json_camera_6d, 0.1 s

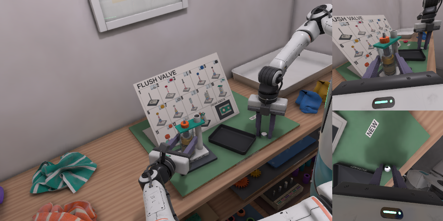R 397 94 947, 15 82 55, 85 17 -49, 33. L 74 104 857, 44 -38 81, 90 12 -43, 56. Base. Camera 682, -15 -82 -55
{"right": {"position": [0.397, 0.094, 0.947], "rotation": [0.499, -0.544, 0.675, 0.853, 0.169, -0.494], "gripper": 0.033}, "left": {"position": [0.074, 0.104, 0.857], "rotation": [-0.067, -0.915, -0.397, 0.895, 0.120, -0.429], "gripper": 0.056}, "base": [0.000, 0.000, 0.000]}

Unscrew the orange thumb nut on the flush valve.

{"right": {"position": [0.396, 0.095, 0.947], "rotation": [0.498, -0.544, 0.675, 0.853, 0.167, -0.494], "gripper": 0.034}, "left": {"position": [0.074, 0.111, 0.861], "rotation": [-0.064, -0.921, -0.385, 0.897, 0.115, -0.426], "gripper": 0.051}, "base": [0.000, 0.000, 0.000]}
